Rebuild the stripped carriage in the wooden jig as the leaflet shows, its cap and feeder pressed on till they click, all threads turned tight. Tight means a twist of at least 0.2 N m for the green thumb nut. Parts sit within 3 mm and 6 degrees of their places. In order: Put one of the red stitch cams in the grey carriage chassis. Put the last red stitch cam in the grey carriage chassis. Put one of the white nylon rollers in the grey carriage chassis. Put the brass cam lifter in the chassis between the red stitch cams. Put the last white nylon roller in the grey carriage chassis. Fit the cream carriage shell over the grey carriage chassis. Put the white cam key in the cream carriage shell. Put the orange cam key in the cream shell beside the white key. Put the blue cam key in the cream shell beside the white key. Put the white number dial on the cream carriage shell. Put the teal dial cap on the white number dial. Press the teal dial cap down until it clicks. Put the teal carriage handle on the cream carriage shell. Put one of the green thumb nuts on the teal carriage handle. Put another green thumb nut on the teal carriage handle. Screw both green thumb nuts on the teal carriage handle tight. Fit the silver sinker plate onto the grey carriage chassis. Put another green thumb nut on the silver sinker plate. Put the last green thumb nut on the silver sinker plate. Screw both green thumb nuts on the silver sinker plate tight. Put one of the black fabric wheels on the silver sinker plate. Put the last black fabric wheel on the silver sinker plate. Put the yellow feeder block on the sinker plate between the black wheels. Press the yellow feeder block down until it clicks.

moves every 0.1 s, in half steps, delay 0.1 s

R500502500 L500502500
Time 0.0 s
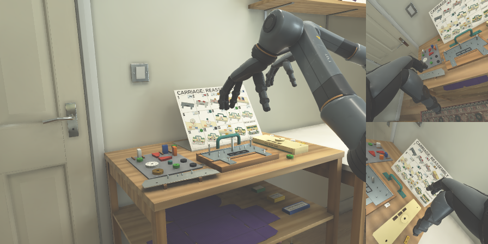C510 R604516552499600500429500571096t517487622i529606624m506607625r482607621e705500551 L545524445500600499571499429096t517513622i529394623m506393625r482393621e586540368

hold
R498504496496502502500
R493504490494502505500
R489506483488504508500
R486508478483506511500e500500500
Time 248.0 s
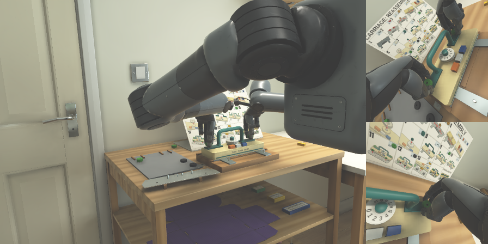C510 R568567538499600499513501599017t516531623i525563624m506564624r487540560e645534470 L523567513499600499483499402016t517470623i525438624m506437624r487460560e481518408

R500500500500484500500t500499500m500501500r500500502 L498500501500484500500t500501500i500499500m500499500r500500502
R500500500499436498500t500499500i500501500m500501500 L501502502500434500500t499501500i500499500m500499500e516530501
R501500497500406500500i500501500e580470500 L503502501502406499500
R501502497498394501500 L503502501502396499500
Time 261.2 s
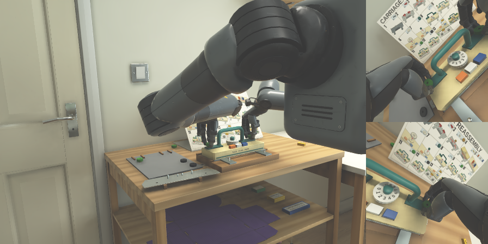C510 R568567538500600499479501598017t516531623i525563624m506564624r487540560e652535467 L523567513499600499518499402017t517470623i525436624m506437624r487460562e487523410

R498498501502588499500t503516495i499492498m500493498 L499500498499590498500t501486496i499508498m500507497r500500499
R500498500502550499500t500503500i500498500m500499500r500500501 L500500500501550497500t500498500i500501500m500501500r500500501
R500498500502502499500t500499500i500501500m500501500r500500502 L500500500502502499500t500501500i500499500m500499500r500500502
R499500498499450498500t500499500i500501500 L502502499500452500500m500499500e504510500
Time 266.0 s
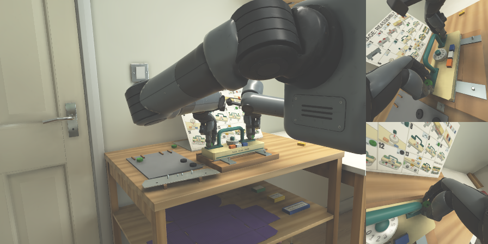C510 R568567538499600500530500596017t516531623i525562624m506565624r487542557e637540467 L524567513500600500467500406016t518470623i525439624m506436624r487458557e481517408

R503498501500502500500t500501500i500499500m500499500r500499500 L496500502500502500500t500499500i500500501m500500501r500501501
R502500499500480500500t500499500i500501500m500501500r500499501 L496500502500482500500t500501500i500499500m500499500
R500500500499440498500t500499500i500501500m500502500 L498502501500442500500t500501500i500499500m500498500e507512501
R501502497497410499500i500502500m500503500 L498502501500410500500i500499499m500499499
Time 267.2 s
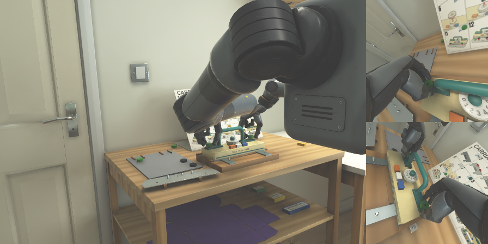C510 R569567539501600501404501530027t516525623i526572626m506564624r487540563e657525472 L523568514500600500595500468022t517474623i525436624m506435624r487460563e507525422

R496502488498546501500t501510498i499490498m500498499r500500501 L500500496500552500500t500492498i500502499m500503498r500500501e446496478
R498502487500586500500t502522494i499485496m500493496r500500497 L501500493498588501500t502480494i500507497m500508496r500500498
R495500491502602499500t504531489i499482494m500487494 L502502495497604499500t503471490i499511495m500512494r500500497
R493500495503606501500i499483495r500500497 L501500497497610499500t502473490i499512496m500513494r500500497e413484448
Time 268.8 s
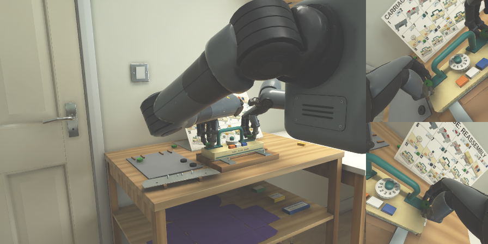C510 R568567538501600500451501587021t514528622i525567625m506564623r487540562e654534467 L523567513501600500545500411021t518473623i525437624m506433625r487460562e488524411

R498502496498394501500 L498502501501394502500e587498557
R498500496497402504500t503499501m500503502r500500505 L498502501501402502500t499500500i500498500m500502500r500500505
R498500496497434504500t504509498i500495498m500499500r500500504 L499502498501434502500m500505500
Rt504521494i499490497m500492497r500501500 L501502497
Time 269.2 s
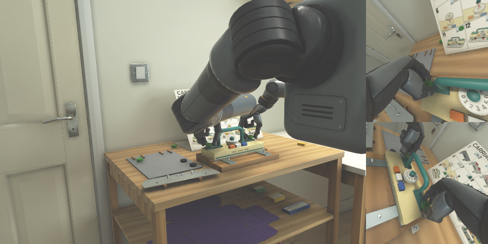C510 R568567538500600500405500531023t515527623i525566624m506565624r487540565e658524472 L523568514501600501594500465022t517474623i525436624m506434625r487460565e506525421

R498502496500528500500t504530489i499486496m500487495r500500497e502526486 L502502499498530501500t501490498i500504499m500503498r500499500
R496502497501576497500r500500497e505546470 L502502499497576499500t501485496i499507498m500505497r500500497
R496502497502602499500r500500497 L503502496497600499500
R497502499502610499500i499487496m500487495r500500497 L501502497498608501500t501485496i499506499m500507497r500500497e411488449
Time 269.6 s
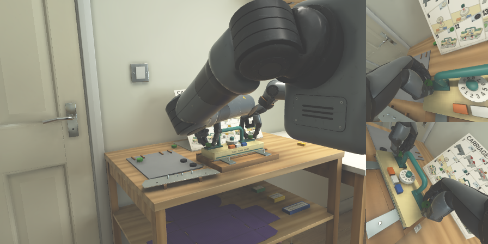C510 R568567537501600499418501558017t515531623i525563624m506564624r487540562e658528470 L523568513500600500579500438018t517470623i525437624m506435624r487460565e502526419

R497502499502610499500 L499502498498610501500t501483495i499508498m500509497r500500497
R498502501502610499500r500501497 L499502498499608498500t502479493i499510497m500510496r500500497
R500500500503610501500t505525491i499488496m500487495 L499500498499606498500t502477491i499511496m500511495r500500497
R501500502502608499500t504522492i499489496m500489495 L497500499499604498500t502478492
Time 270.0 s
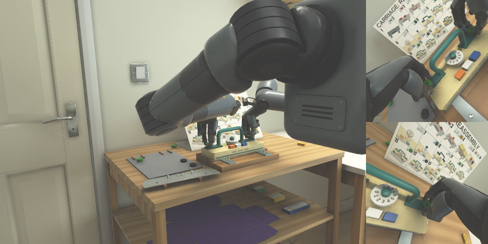C510 R568567538500600499485501599017t515531623i525564624m506564624r487541559e650537467 L523567513499600499509499400017t517470623i525438624m506436624r487460561e486523409

R500500500502578499500t502510497i500495498m500495498r500499500 L498498501499574498500t501490497i500505498m500505498r500499500
R500500500504536498500t499500500i500501500m500501500r500499501 L499498503501532497500t500501500i500499500m500499500r500500502
R502500499502482499500t499499500m500501500 L499500503502480499500t500501500
R502500499500434500500t500499500i500501500m500501500r500500501 L501500502500434500500t499501500i500498500m500498500e510514502
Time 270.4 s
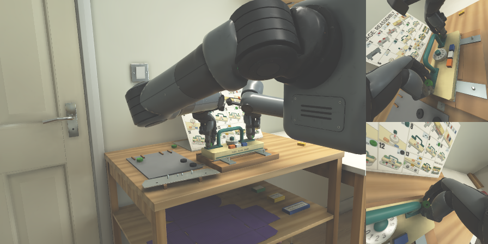C510 R568567538500600500527500596020t515529623i525565624m506565624r487541558e637541467 L523567513500600500468500405020t518472623i525437624m506435624r487459561e481517408

R502502499500408500500i500501500m500501500 L503502501500408500500i500499500
R501502497500398500500 L502502504502398499500t500499500
R501502497498394501500e571458507 L500504504502392499500
R500502500498392501500 L499504503503390501500
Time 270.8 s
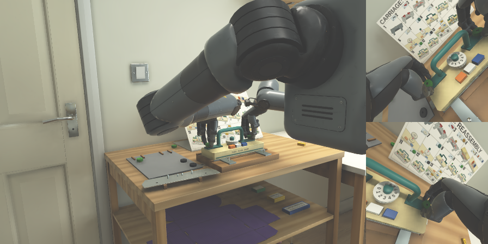C510 R568567537501600500460501592022t516528623i525567624m506567624r487541559e651537466 L523567513501600500536499407022t517473623i525435624m506433624r487460562e486523410

R500502500499392503500 L499502503501392502500e583502557
R503500501497394504500i500499500 L499502503500392500500
R502500499497416504500t501499501i500499500m500495500r500500508 L500502500501414502500t500501500i500502501m500504501r500500505
R498500496499454503500i500497499 L501502497499454503500
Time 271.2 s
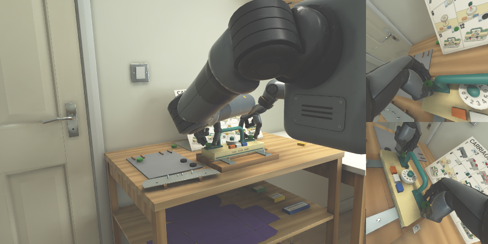C510 R568567538501600500407501537028t516526623i526573626m506567624r487541560e658527471 L523568514501600500592499460022t517473623i525436624m506434624r487460562e504525420

R498502492498504501500m500496500 L500500496498506501500t500499500i500501500m500499500
R499502489499558498500t501513497i499490498m500498499r500500501 L500500496498560501500t501488497i500503498m500504497r500500499e439500473
R498502492499592498500t503525492i499485496m500493496r500500497 L502502495500594500500t502478494i499507497m500509496r500500497
R498500496500606500500t504531488i499482495m500489494e488542477 L500502496498606501500t503472489i499511496m500513494
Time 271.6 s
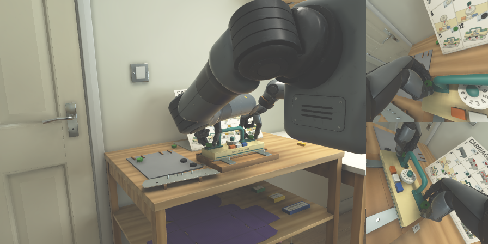C510 R569567538501600500415501552022t516528623i526570625m506563624r487541567e658526471 L523568514500600500583500444017t517471623i525438624m506435624r487460566e504525421

R495500498501610502500i499486496m500488494r500500497 L498502496497608499500t502473489i499511496m500514494r500500497
R493500499502610499500m500485493r500500497 L496502497497608499500i499512496m500515494r500500497
R496498500502610499500r500500497 L496500497499608498500r500500497e438464466
R496498502504608498500r500500497 L496500500499606498500r500500497
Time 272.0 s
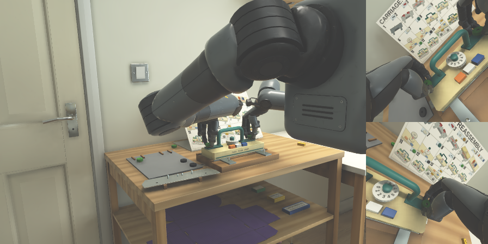C510 R569568537500600499478501598016t515531623i525566624m506563623r487541562e652536467 L524568513499600499517499402014t518468623i525440623m506435624r487460562e487523410

R496498502504590498500i499488497r500500497 L494498501502588499500t501475490i499510496
R496496502502550499500 L495498503502548499500t501476491i499509497m500514495r500499497
Rr500501498
Lt500478492i499508497m500512495
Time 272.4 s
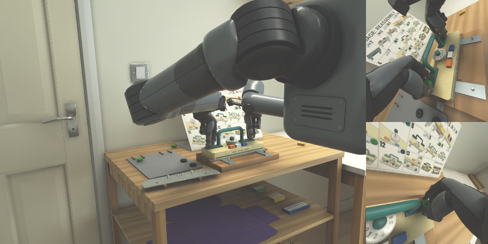C510 R568568538500600499528501596016t515531623i525566624m506562623r487541559e638540467 L524567513500600500467500406015t518469623i525440623m506436624r487459558e481517408

R498498501502502499500t505525491i499489497r500501498 Lt500479492m500511495r500499499
Rt505524491m500487495r500501498 Lt500480493i500507498
Rr500501499 Lt499480493m500510496r500499499
Rt503515496i500493499m500492497 Lt499488497i500504499m500506498
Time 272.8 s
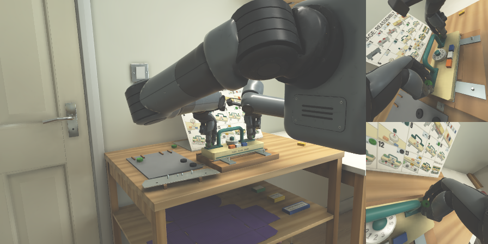C510 R568568538500600500529500596017t516531623i525566624m506562624r486542556e637540467 L524567513500600500467500406015t518470623i525440623m506436624r487458557e481516408

R496498502500502500500t500503499i500499500m500499499r500499501 L496500504500502500500t500498500i500501500m500501500r500501500
R496498502500488500500t499500500i500501500m500501500 L496500504500488500500t500501500i500499500m500499500r500501501
R496500502500450500500t500499499i500502499m500501499e548486502 L496502504500450500500i500498500m500498500
R497502499498416501500m500501499 L497502504500416500500t500500499i500498500m500498500
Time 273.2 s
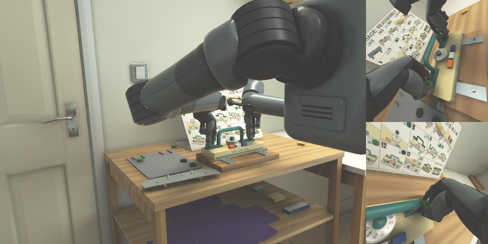C510 R568567538500600500521500598021t515529623i525567624m506564624r487542557e638540467 L524567513500600499474499403019t518473624i525438624m506435624r487458557e481517408

R501504497498400501500i500501500 L501502502502400499500m500498500
R501504497498394501500t500501500i500499501 L504502503502394499500m500500499
R502504499498392501500t501500501i500502501m500501501r500499509 L499504503503392501500m500500499e566518545
R502504499496392502500t501504500i500501500m500499500r500499508 L497502504503392501500i500500499
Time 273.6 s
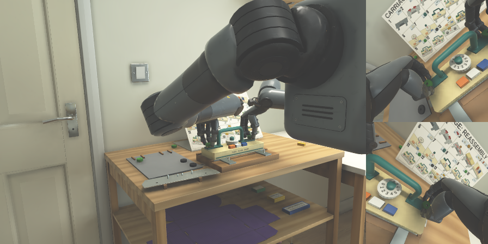C510 R568567537501600500449501586023t516528623i525567625m506566624r487541558e653535467 L523567513501600499547499412021t518473623i525437624m506433624r487458557e489524411

R502502499497396504500t501508498i500498499m500497499r500500503 L499502503501396502500
R502502499499404503500t501509498m500496499r500500497 L498502501500404500500t499501501i500500501m500501501r500501510e588490554
R501500502499436503500t501518495i499493498m500492497r500500497 L500502500501436502500i500495502m500503501
R499500503499478503500t502527490i499489497m500487495r500500497 L500502500499478503500
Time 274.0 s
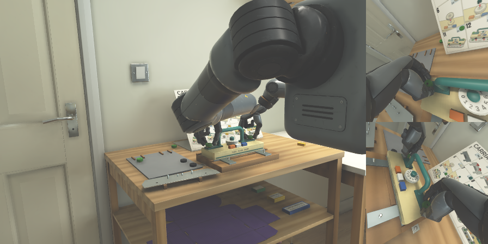C510 R568567537501600500407501536020t518529623i525566624m506566624r487541563e658525472 L523567514501600501592499460022t518473623i525436624m506434624r487459560e506525421

R498502501498534501500r500500497 L499504498498534501500t500495499i500502499m500502499r500500502
R498502501499578498500t501528489i499490497m500486494 L501504497497578499500t501483496i499510498m500507497r500500498
R496502502500600500500m500485494r500501498 L501504497497598499500t502473491i499515496m500512495r500500497e410496451
R497502504503604501500r500501498 L502502499498604501500t502471489i499513496m500514494r500500497
